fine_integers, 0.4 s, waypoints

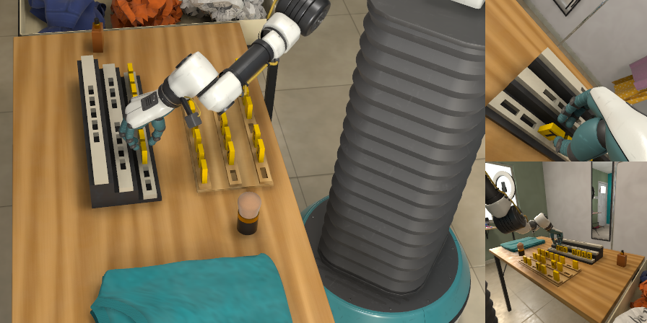R 488 -477 78, -11 -12 -99, 66 -75 2, 20, tips 15 29 124, 24 64 126, 6 65 125, -10 40 64, -22 40 57. Base. Camera 1541 267 1322, -64 -30 -71, -48 87 6
48845,-47749,7769,28604,10831,-2219,2033,1509,2914,12424,2371,6426,12559,622,6467,12513,-993,4031,6356,-2181,4016,5709,0,0,0

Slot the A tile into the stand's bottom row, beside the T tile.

46954,-46038,9159,25511,16057,-2363,2090,1524,2880,12411,2370,6456,12560,619,6456,12553,-992,4031,6552,-2152,3983,5824,4,5,0
